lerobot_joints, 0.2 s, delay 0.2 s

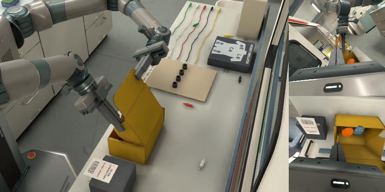R joints 129 21 -121 126 -107 70 119, 601 -95 153, 61 -9 -79, 20 98 5, 2. L joints 91 48 -97 94 5 52 49, 611 68 239, -12 -99 0, -83 10 -55, 2. Torso joints 638. Base. Camera 849 -760 956, -18 71 -69, 97 25 0
{"right_j1.pos": 128.8, "right_j2.pos": 21.4, "right_j3.pos": -120.6, "right_j4.pos": 126.1, "right_j5.pos": -106.9, "right_j6.pos": 70.1, "right_j7.pos": 118.6, "right_grip.pos": 2, "left_j1.pos": 91.1, "left_j2.pos": 48.4, "left_j3.pos": -96.5, "left_j4.pos": 93.8, "left_j5.pos": 5.0, "left_j6.pos": 51.8, "left_j7.pos": 49.3, "left_grip.pos": 1, "t1.pos": 638.2, "forward.pos": 0.0, "left.pos": 0.0, "turn_left.pos": 0.0}

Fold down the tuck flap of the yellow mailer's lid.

{"right_j1.pos": 131.4, "right_j2.pos": 22.4, "right_j3.pos": -118.9, "right_j4.pos": 127.9, "right_j5.pos": -103.8, "right_j6.pos": 71.2, "right_j7.pos": 118.0, "right_grip.pos": 10, "left_j1.pos": 91.1, "left_j2.pos": 48.6, "left_j3.pos": -96.4, "left_j4.pos": 94.1, "left_j5.pos": 5.0, "left_j6.pos": 51.2, "left_j7.pos": 49.2, "left_grip.pos": 3, "t1.pos": 638.1, "forward.pos": 0.0, "left.pos": 0.1, "turn_left.pos": 0.0}
